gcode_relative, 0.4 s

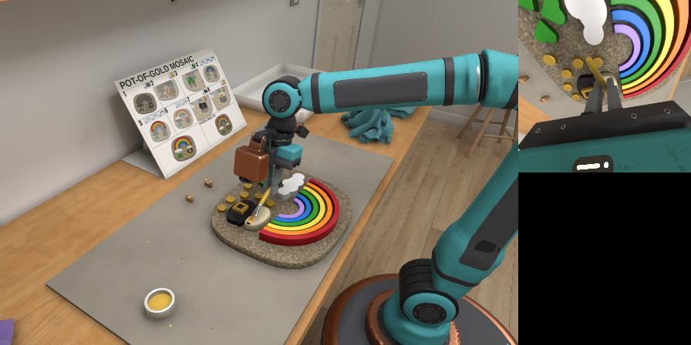R 401 276 100, -6 19 -98, -96 -26 1, 10. Camera -124 783 645, 61 -55 -57, -65 -76 2

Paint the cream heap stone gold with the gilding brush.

G91 G1 X4.6 Y0.9 Z-0.8 A-0.1 B-0.4 C0.1 S6.4
